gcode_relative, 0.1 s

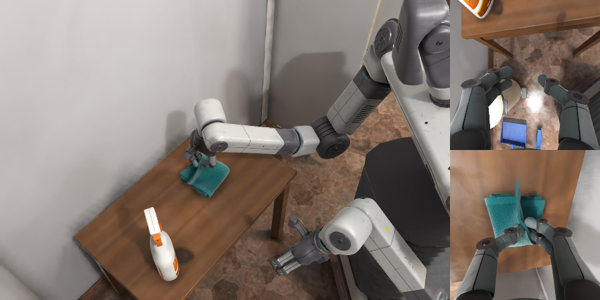R 694 -243 537, 18 -10 -98, 74 -65 20, 0, tips 0 -8 144, 12 7 146, -12 8 146. L 494 104 570, 46 -18 -87, -72 -65 -25, 42, tips 0 30 145, 12 -29 147, -12 -29 147. Camera 646 531 1567, -2 -62 -78, -100 8 -3

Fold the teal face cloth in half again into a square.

T1 G91 G1 X1.2 Y-2.4 Z-7.9 A0.6 B0.5 C-0.5 S0.4
T2 G91 G1 X0.0 Y0.0 Z0.0 A0.0 B0.0 C0.0 S41.7
